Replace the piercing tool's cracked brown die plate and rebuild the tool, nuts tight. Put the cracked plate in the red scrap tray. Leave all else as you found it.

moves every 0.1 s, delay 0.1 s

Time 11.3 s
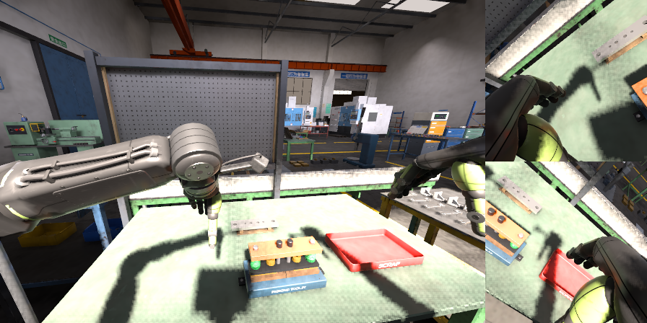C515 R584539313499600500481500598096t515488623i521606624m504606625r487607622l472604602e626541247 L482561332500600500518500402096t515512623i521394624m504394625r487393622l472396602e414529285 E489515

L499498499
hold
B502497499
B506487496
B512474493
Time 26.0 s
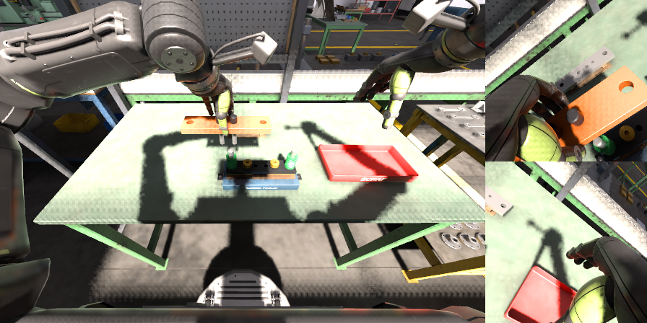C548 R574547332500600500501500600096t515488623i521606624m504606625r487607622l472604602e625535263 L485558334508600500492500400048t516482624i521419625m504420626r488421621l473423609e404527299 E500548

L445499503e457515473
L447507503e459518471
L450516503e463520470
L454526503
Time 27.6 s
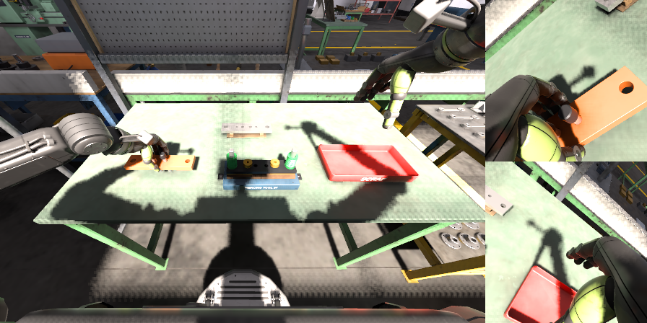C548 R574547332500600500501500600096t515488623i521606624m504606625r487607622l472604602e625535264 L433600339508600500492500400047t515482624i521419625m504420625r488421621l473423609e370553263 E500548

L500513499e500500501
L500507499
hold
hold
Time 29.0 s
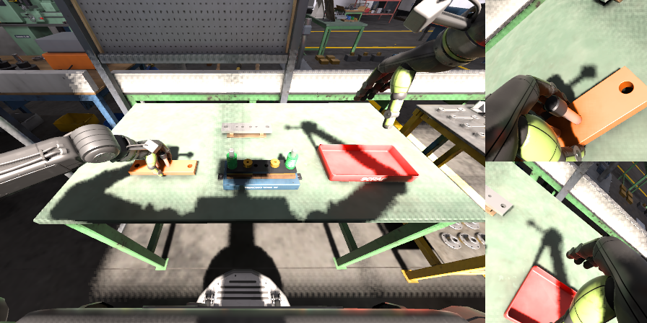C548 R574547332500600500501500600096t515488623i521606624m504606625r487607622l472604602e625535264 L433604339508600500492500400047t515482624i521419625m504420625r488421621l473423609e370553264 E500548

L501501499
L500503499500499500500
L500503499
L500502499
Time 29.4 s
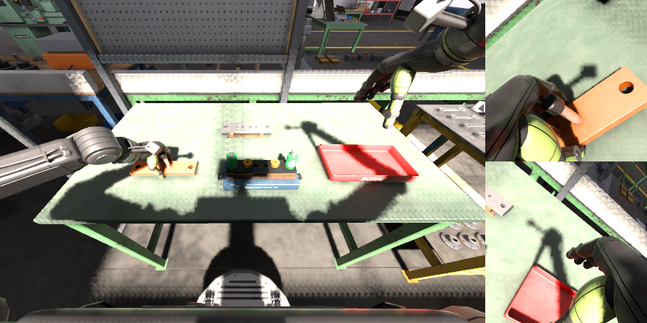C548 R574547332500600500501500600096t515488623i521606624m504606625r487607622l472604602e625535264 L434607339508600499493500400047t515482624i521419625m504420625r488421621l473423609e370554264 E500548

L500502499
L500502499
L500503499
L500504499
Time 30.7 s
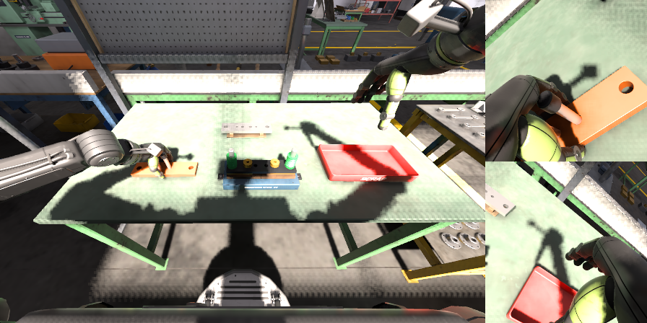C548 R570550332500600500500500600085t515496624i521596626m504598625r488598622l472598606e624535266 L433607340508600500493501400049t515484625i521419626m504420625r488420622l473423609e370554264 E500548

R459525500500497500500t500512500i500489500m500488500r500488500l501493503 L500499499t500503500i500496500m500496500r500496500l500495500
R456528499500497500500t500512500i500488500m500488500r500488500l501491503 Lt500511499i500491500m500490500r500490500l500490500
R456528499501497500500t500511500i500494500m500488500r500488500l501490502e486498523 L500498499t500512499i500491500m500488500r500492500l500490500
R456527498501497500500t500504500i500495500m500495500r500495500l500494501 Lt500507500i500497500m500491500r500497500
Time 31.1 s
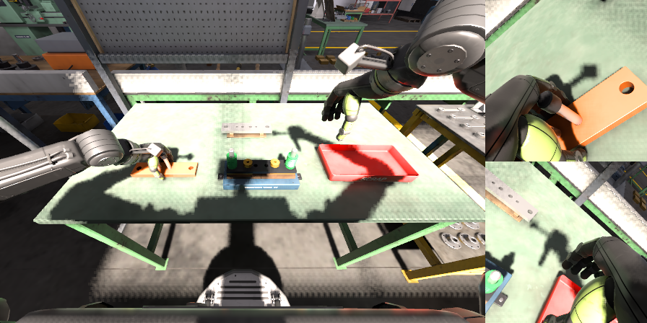C548 R552562333501600500496500600057t515511624i521583625m504583625r488583622l473587609e619535275 L434607339508600500493500400068t515493624i521410626m504410625r488412622l472413609e370554264 E500548

R458525498500497501500t500503500i500496500m500496500r500496500l500496500 L500496499t500501500i500503500m500498500
R466521498500497501500t500505500i500496500l500497500 L500489499m500505500
R477514499t501524496i500487499m500493499r500499500 L501479500t500498500m500506500
R489507498t500508499i500495499m500497499 L501469499
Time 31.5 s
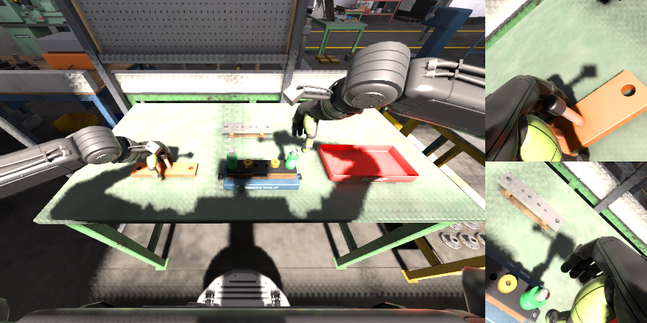C548 R537571333500600500492500600042t515520624i521577625m504578625r488580622l473582609e612535285 L434603339508600500493500400067t515494624i521413626m504411625r488412622l472411609e370553264 E500548

Rt500494500i500503500m500501500 L501461499
L501458500
L501459500
L501466500
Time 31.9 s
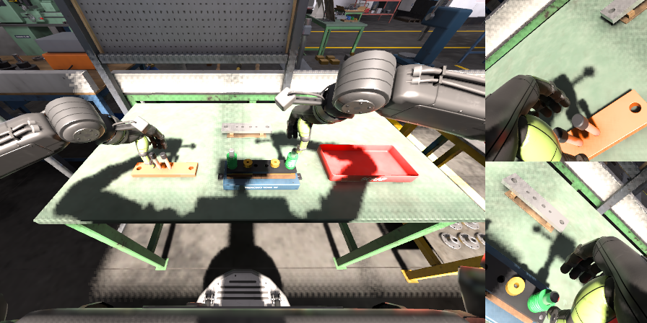C548 R536572333500600500492500600049t515515624i521579625m504579625r488580622l473582609e611535286 L433586340508600500493500400066t515494624i521413626m504413625r488412622l472411609e370549265 E500548

L501474500
L501485500
hold
hold
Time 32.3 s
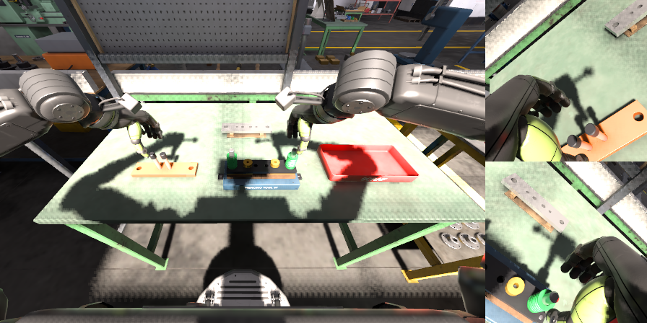C548 R536572333500600500492500600050t515514624i521579625m504579625r488580622l473582609e611536286 L434579340508600500493500400066t515494624i521413626m504413625r488412622l472411609e371548266 E500548

hold
hold
hold
R502500500
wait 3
R501508497
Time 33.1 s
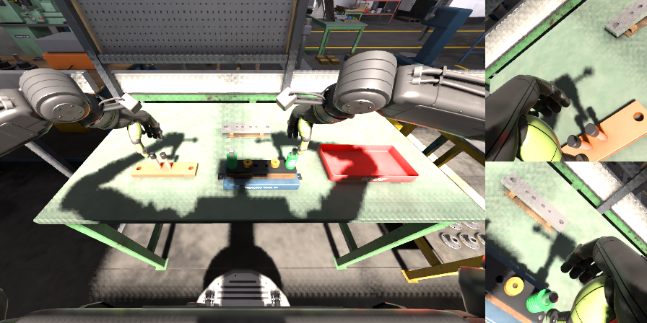C548 R536572333500600500492500600050t515514624i521579625m504579625r488580622l473582609e611536286 L434579340508600500493500400066t515494624i521413626m504413625r488412622l472411609e371548266 E500548

R502518496
R502526497
R501528498e502510500
R501524499
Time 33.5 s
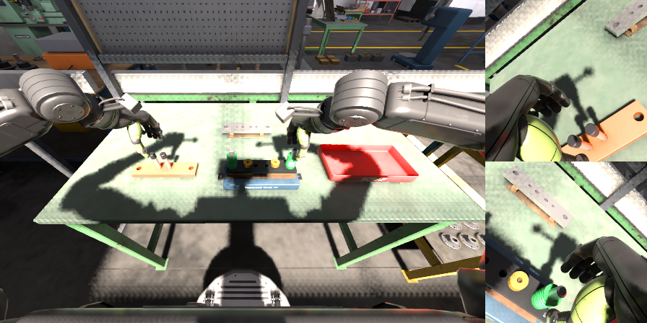C548 R537581332500600500492500600050t515514624i521579625m504579625r488580622l473582609e613540285 L434579340508600500493500400066t515494624i521413626m504413625r488412622l472411609e371548266 E500548

R500517499
R500509499
hold
hold
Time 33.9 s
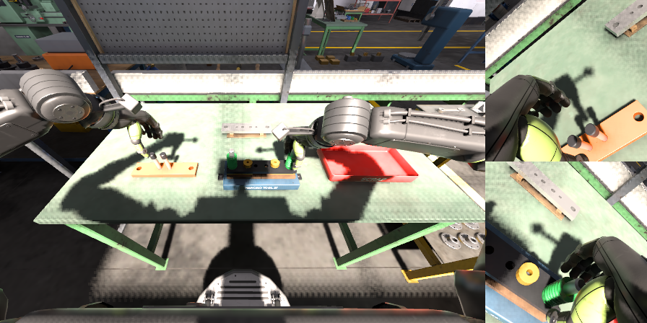C548 R537588332500600500493500600050t515514624i521579625m504579625r488580622l473582609e613543286 L434580340508600500493500400066t515494624i521413626m504413625r488412622l472411609e371548266 E500548

hold
Rt500505500i500495500m500495500r500495500l500496500
hold
Rt500505500i500495500m500495500r500495500
Rt500504500i500495500m500495500r500495500l500496500
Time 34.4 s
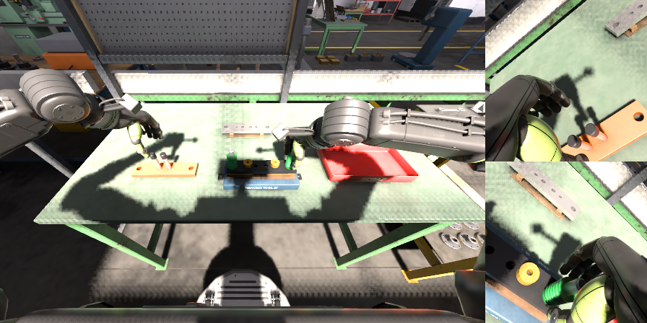C548 R537588332500600500493500600041t515519624i521575625m504574625r488575622l473578609e613543286 L434580340508600500493500400066t515494624i521413626m504413625r488412622l472411609e371548266 E500548

Rt500504500i500495500m500495500r500495500
Ri500495500m500495500r500495500l500497500
Rt500503500i500495500m500495500r500495500l500496500
Rt500503500i500495500m500495500r500495500l500496500
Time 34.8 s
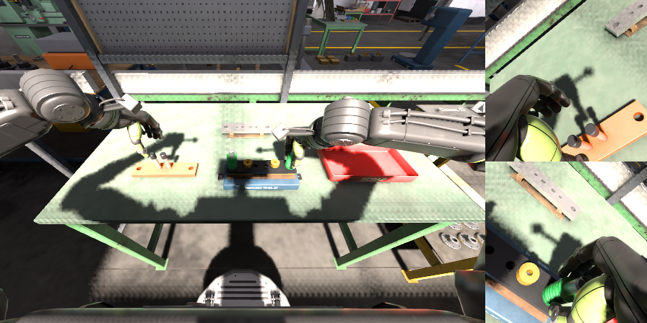C548 R537588332500600500493500600031t515522624i521568625m504568625r488569622l473574609e613542286 L434580340508600500493500400066t515494624i521413626m504413625r488412622l472411609e371548266 E500548

Rt500504500i500495500m500495500r500495500l500496500
Rt500504500i500495500m500495500r500495500l500496500
Rt500499500i500499500m500495500r500495500l500495500
Rt500506499i500497499m500499499r500495500l500491500
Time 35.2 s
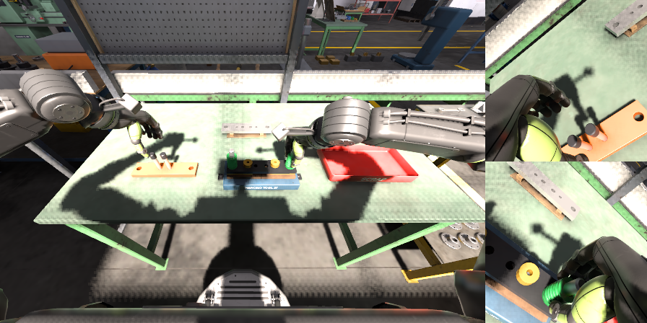C548 R537587332500600500493500600025t515523625i521565626m504563626r488563622l473568610e613542286 L434580340508600500493500400066t515494624i521413626m504413625r488412622l472411609e371548266 E500548

Rt501513497i500495498m500499499
Rt501514497
Rt501512497i500494498m500497498
Ri499492498m500495498r500499500l500499500
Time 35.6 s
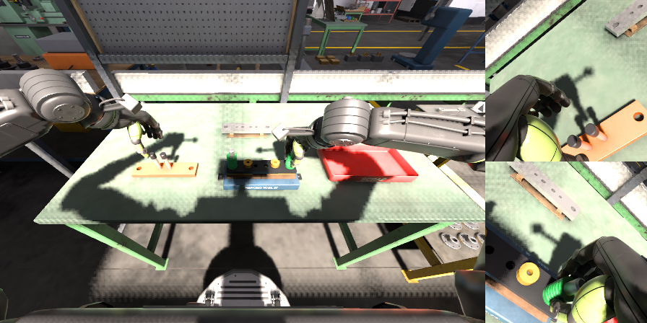C548 R537588332500600500493500600023t516526624i521565625m504564625r488559622l473561609e613542286 L434580340508600500493500400066t515494624i521413626m504413625r488412622l472411609e371548266 E500548

Rt500512497
hold
hold
R501490499t501513497i500491498
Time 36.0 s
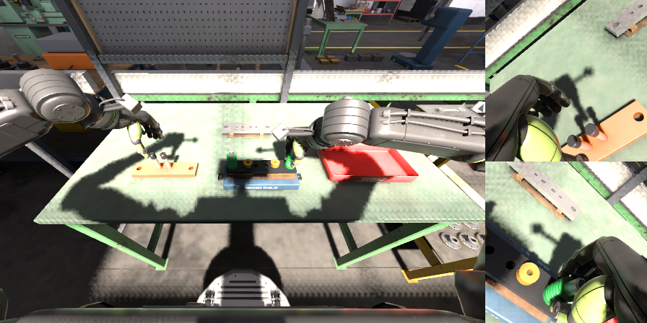C548 R537588332500600500493500600023t515526624i521565625m504564625r488559622l472561609e613543286 L434580340508600500493500400066t515494624i521413626m504413625r488412622l472411609e371548266 E500548

R501481499
R501469499t501514497
R501460499
R504456498t501516496i499490497
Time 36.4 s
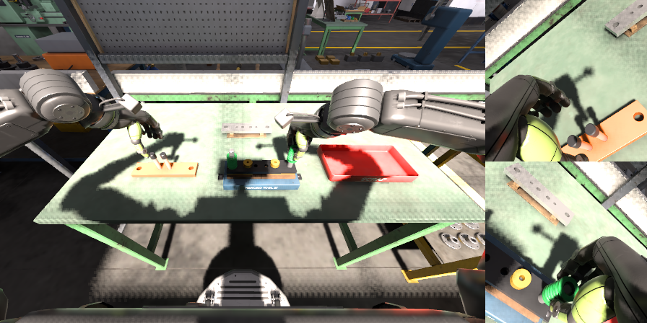C548 R537576332500600500493500600023t516526624i522565626m504563625r488558622l472561609e612538285 L434580340508600500493500400066t515494624i521413626m504413625r488412622l472411609e371548266 E500548

R510459496m501495499e502482491
R526475488e516493477
R541493480m501495498e529508463
R544513479
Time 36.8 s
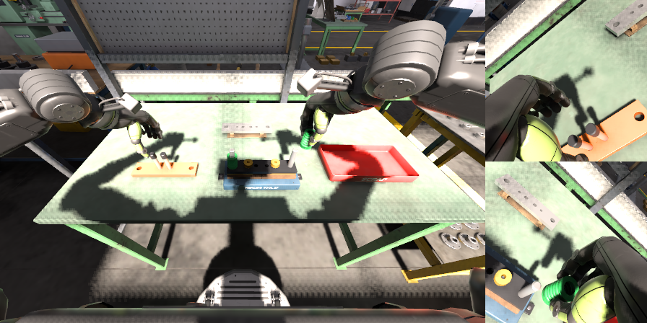C548 R547565327500600500493500600023t516526624i522565626m504563626r488558622l472561609e619535275 L434579340508600500493500400066t515494624i521413626m504413625r488412622l472411609e371548266 E500548

R537527482
R524540488
R512548493499499499500
R506549496
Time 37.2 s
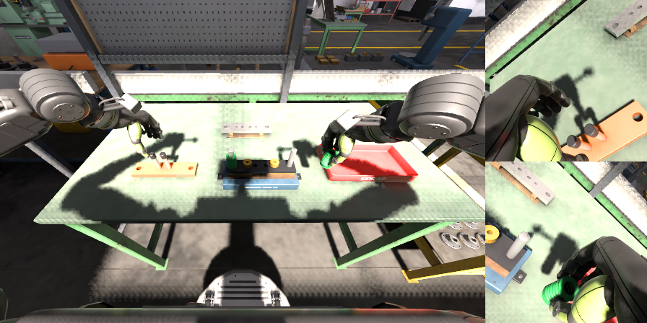C548 R558581322500600500492500600023t516526624i522565626m504563625r488558622l472561609e627545262 L434579340508600500493500400066t515494624i521413626m504413625r488412622l472411609e371548267 E500548

R504546497
R502537497
R500527498
R500513499
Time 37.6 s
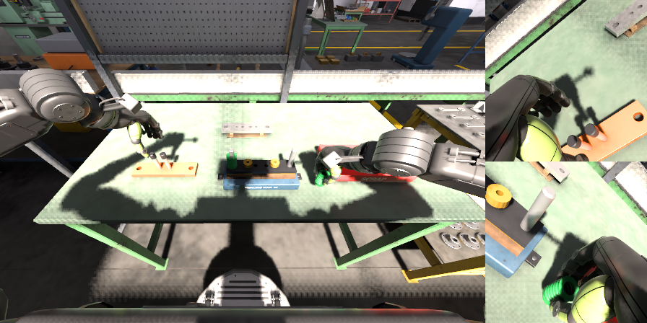C548 R559598321500600500492500600023t516526624i522565626m504563625r488558622l472561609e628551259 L434579340508600500493500400066t515494624i521413626m504413625r488412622l472411609e371548266 E500548

R500503499
hold
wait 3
R499499500
hold
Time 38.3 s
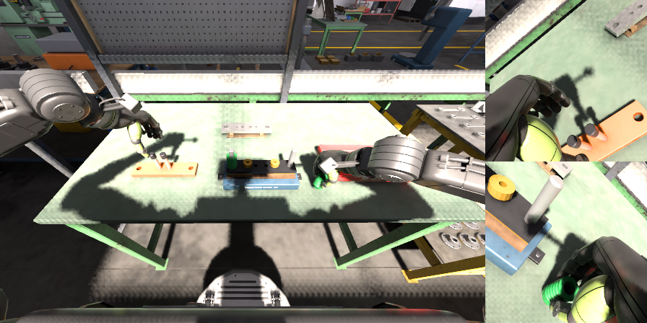C548 R559599321500600500492500600023t516526624i522565626m504563625r488558622l472561609e628551260 L434579340508600500493500400066t515494624i521413626m504413625r488412622l472411609e371548266 E500548

hold
hold
hold
R500501499
R500504499
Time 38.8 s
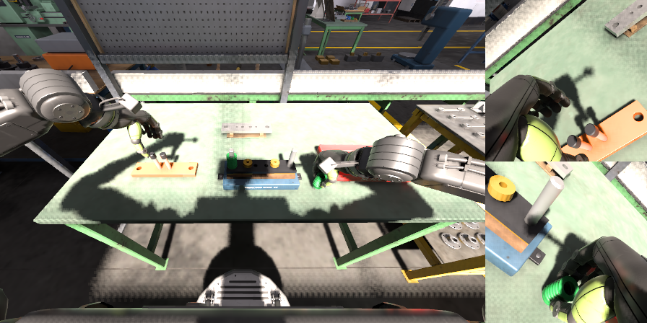C548 R559600322500600500492500600023t516526624i522565626m504563625r488558622l472561609e628551260 L434579340508600500493500400066t515494624i521413626m504413625r488412622l472411609e371548266 E500548

R500504499
R500503499
R500503499
R500504499
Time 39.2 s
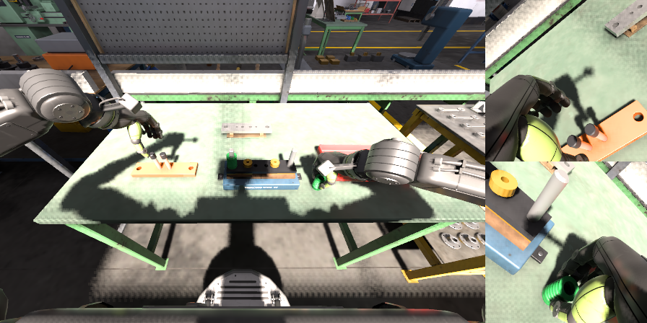C548 R559602322500600500492500600023t516526624i522565626m504563625r488558622l472561609e628552260 L434579340508600500493500400066t515494624i521413626m504413625r488412622l472411609e371548266 E500548

R500504499e500498500 Le500501500
R500504499 Le499497498
R500499499
hold
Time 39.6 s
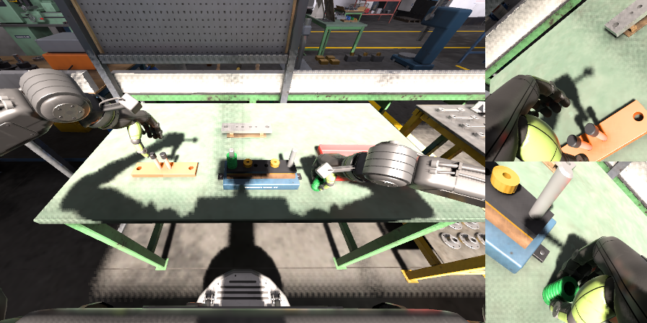C548 R559603322500600500492500600022t515526624i521564626m504563625r488558622l472561609e629551260 L434579340508600500493500400066t515494624i521413626m504413625r488412622l472411609e371547266 E500548

hold
R500499500
hold
hold
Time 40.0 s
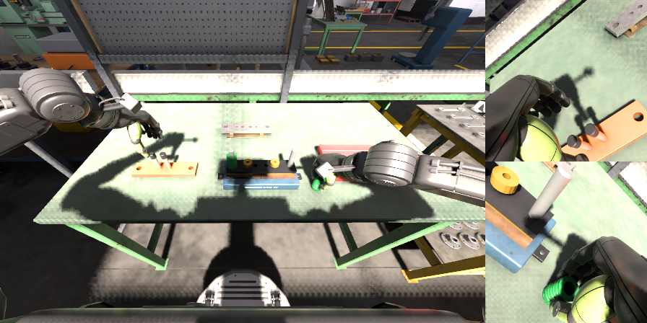C548 R559603322500600500492500600022t515526624i521564626m504563625r488558622l472561609e628551260 L434579340508600500493500400066t515494624i521413626m504413625r488412622l472411609e371547266 E500548

R500500500t501511497i499493498m500497499
Rt500503500i500498500m500499500
Rt500499500i500501500m500501500r500501500l500501500
R501499499t500497500i500504500m500504500r500504500l500504500
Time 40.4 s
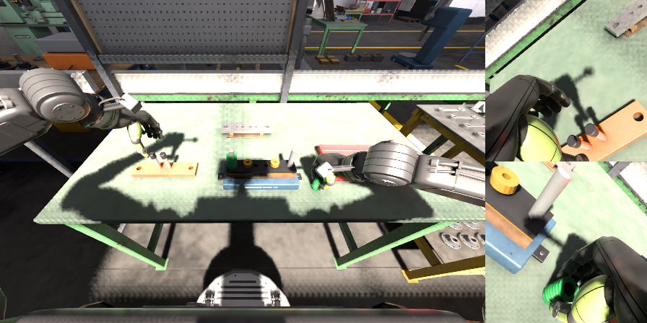C548 R559603322500600500492500600025t515524625i522565626m504564625r488559622l472561609e628551260 L434579340508600500493500400066t515494624i521413626m504413625r488412622l472411609e371547266 E500548

Rt500496500i500507500m500507500r500507500l500507500
R500496499t500490500i500512500m500513500r500516500l500517500
R500487499t500494500i500509500m500509500r500515500
R499476499i499504500
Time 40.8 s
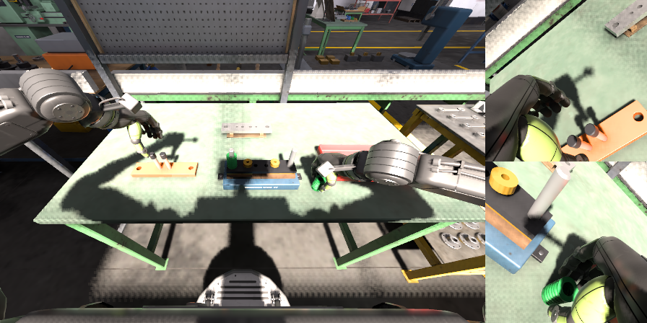C548 R559600321500600500492500600044t515517625i522576626m504575625r488573622l472576610e628551260 L434579340508600500493500400066t515494624i521413626m504413625r488412622l472411609e371547266 E500548

R498462500
R495452501500501500500
R488450502t500501500
R480453503
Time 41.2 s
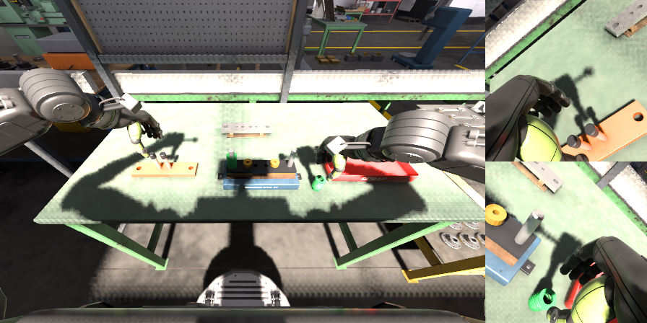C548 R556582322500600500493500600044t515517624i521576626m504576625r488577622l472579610e626545264 L434579340508600500493500400066t515494624i521413626m504413625r488412622l472411609e371547266 E500548

R467465505500500501500
R455479507
R449491507
R448497507e459483544
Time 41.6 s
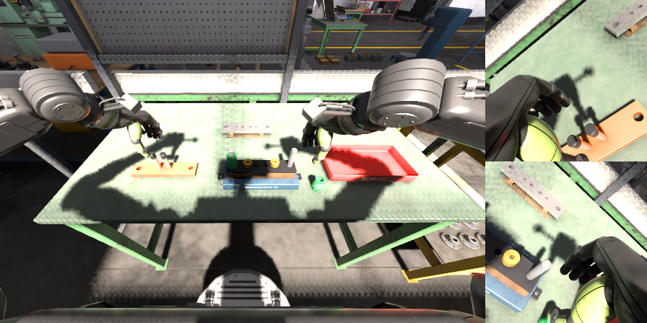C548 R539572325500600500493500600044t515517624i521576626m504576625r488577622l472579610e614537282 L434579340508600500493500400066t515494624i521413626m504413625r488412622l472411609e371547266 E500548

R448499507
R448498507
R448499507
R448499507
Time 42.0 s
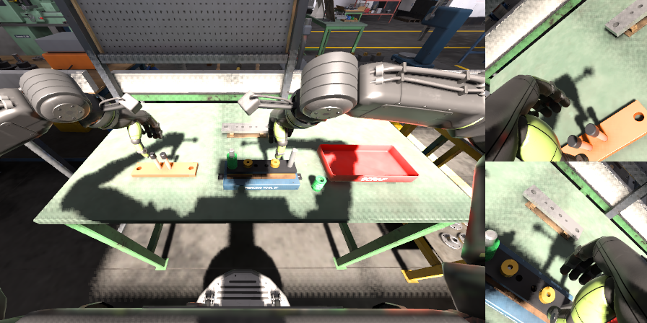C548 R516571329500600500493500600044t515517624i521576626m504576625r488577622l472579610e594532299 L434579340508600500493500400066t515494624i521413626m504413625r488412622l472411609e371547266 E500548

R449499507e450491522
R452498506 Le500504501
R461498505
R474499503
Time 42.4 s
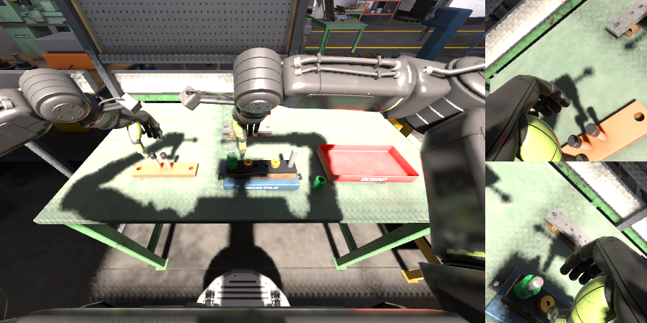C548 R495571332500600499493501600044t515517624i521576626m504576625r488577622l472579610e574529307 L434580340508600500493500400066t515494624i521413626m504413625r488412622l472411609e372548266 E500548

R488499501
hold
hold
R501499499
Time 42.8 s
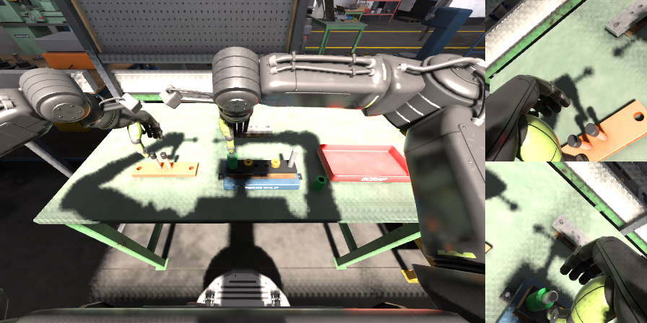C548 R492571333500600500493500600044t515517624i521576626m504576625r488577622l472579610e571529307 L434579340508600500493500400066t515494624i521413626m504413625r488412622l472411609e371548266 E500548

R500500499
R501508498
R502519497
R502527498
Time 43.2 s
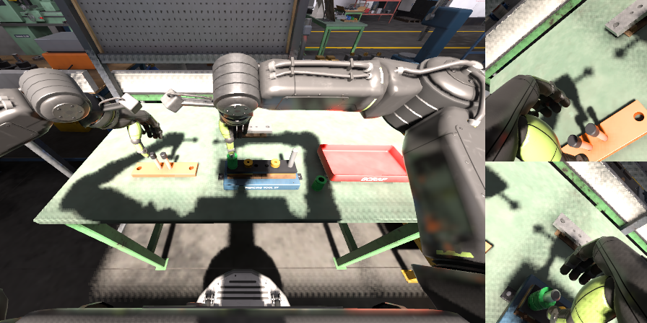C548 R492575332500600500493500600044t515517624i521576626m504576625r488577622l472579610e571531308 L434579340508600500493500400066t515494624i521413626m504413625r488412622l472411609e371548266 E500548

R502530498
R502525498
R501517498e499508502
R500508499e499502501
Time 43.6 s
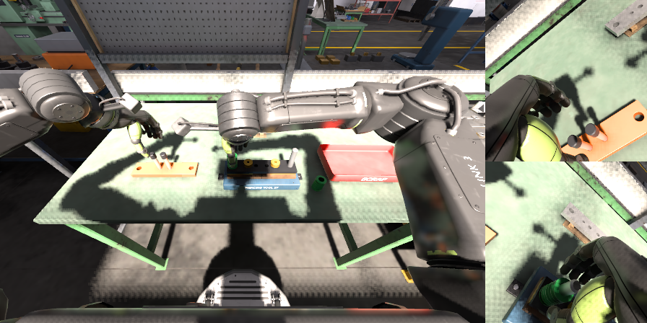C548 R492586332500600500493500600044t515517624i521576626m504576625r488577622l472579610e571537309 L434579340508600500493500400066t515494624i521413626m504413625r488412622l472411609e371548266 E500548

Re499499500
R501500499
hold
hold
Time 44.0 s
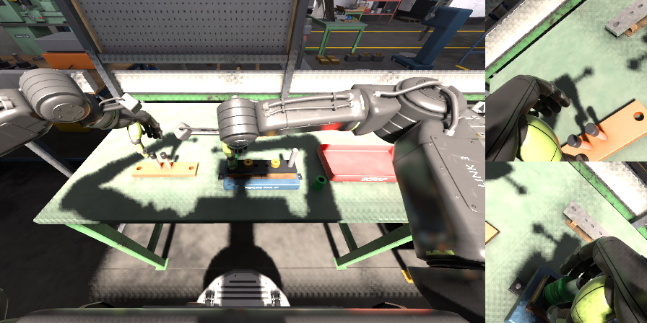C548 R492587332500600500493500600044t515517624i521576626m504576625r488577622l472579610e571537309 L434579340508600500493500400066t515494624i521413626m504413625r488412622l472411609e371548266 E500548

hold
R502498499
hold
hold
R501499499
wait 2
Rt500505500i500494499m500495500r500495500l500496500
hold
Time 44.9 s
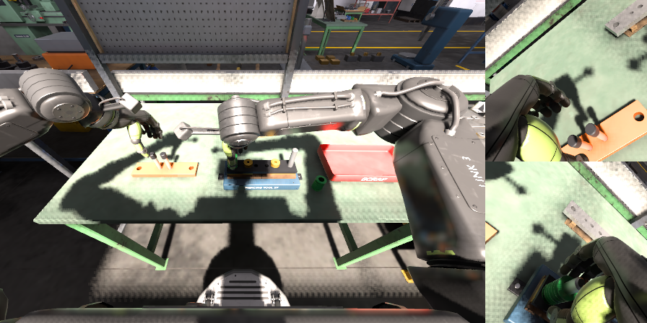C548 R492587332500600500493500600041t515518624i521575626m504575625r488576622l472578610e572537309 L434579340508600500493500400066t515494624i521413626m504413625r488412622l472411609e371548266 E500548

Rt500505500i500494500m500495500r500495500
Rt500504500i500496500m500495500r500495500l500496500
Rt500504500i500496500m500495500r500495500l500496500
Rt500504500i500495500m500495500r500494500l500496500
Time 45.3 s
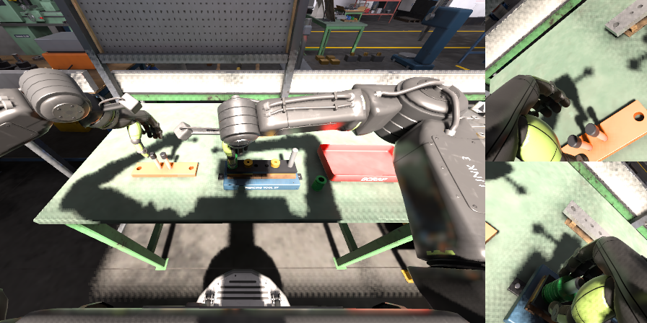C548 R492587332500600500493500600029t515524624i521568625m504568625r488569622l472572610e572537309 L434579340508600500493500400066t515494624i521413626m504413625r488412622l472411609e371548266 E500548

Rt500504500m500495500r500494500l500495500
Rt499500500i500501500m500495500r500494500l500495500
Rm500495500r500494500l500495500
Rt500506499i500496499m500500499l500494500
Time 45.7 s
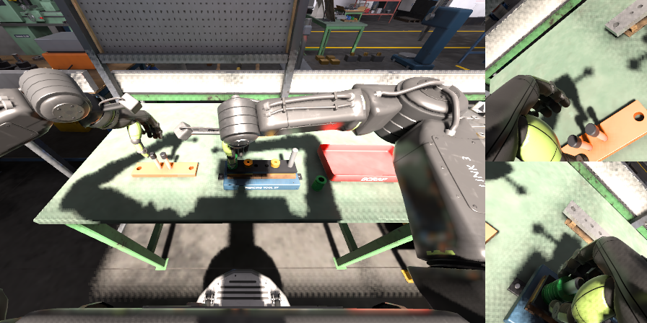C548 R492587332500600500493500600026t515524625i521568625m504564626r488562622l472567610e572537309 L434579340508600500493500400066t515494624i521413626m504413625r488412622l472411609e371548266 E500548

Rt501513497i500492499m500499499
Ri500493499
Rt501512497i500493498m500497499
Rt501512497i500492498
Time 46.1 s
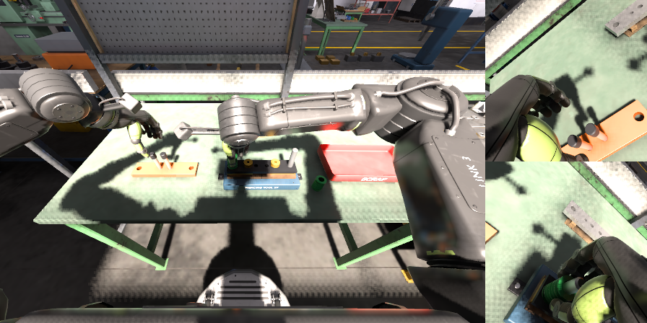C548 R492587332500600500493500600023t515527624i521567626m504564625r488559622l472562610e572537309 L434579340508600500493500400066t515494624i521413626m504413625r488412622l472411609e371548266 E500548

hold
hold
R501491499
R501482499
R501470499
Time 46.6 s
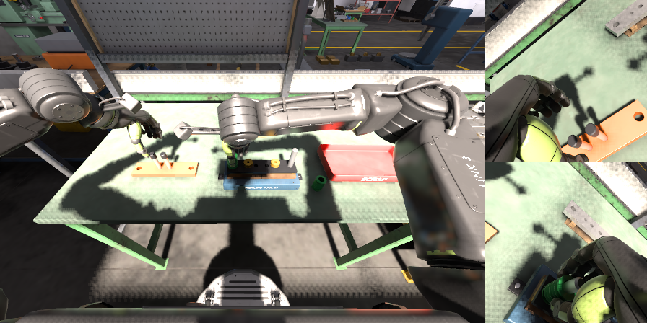C548 R492585332500600500493500600023t515527624i522566626m504564625r488559622l472562610e572535309 L434579340508600500493500400066t515494624i521413626m504413625r488412622l472411609e371548266 E500548

R502461500
R503457500t502513497i499491498m501496499
R508459501t502515496i499490497m501495498
R526473503t502516496i499489497e522488490
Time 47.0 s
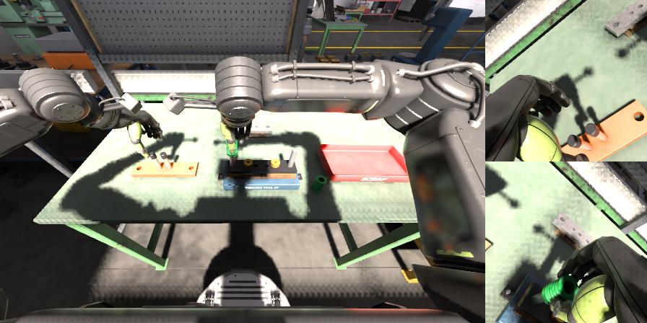C548 R493569332500600500493500600023t516527624i522566626m504564625r488559622l472562610e573527307 L434579340508600500493500400066t515494624i521413626m504413625r488412622l472411609e371548266 E500548

R544489506e540499487
R553497508e547507484
R553499508
R551499507
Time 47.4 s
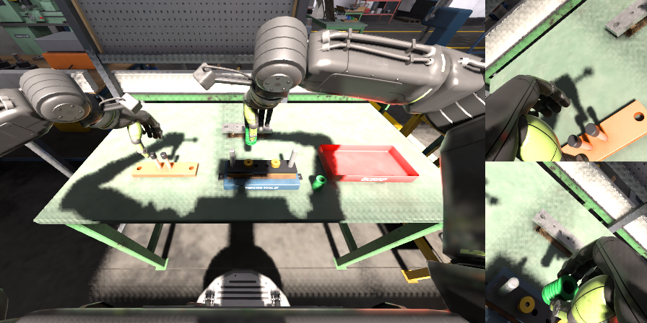C548 R511564335499600500493500600023t516527624i521566626m504564625r488559622l472562610e591529299 L434579340508600500493500400066t515494624i521413626m504413625r488412622l472411609e371548266 E500548

R551499507
R551499507
R552500508e536510472
R553501508
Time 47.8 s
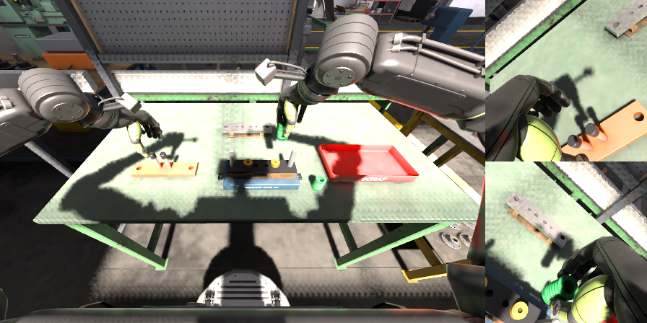C548 R533564338499600500492500600022t516527624i521566626m504564625r488559622l472562610e609534288 L434579340508600500493500400066t515494624i521413626m504413625r488412622l472411609e371548266 E500548

R551503507
R543516506500500499500
R534530505
R521541503
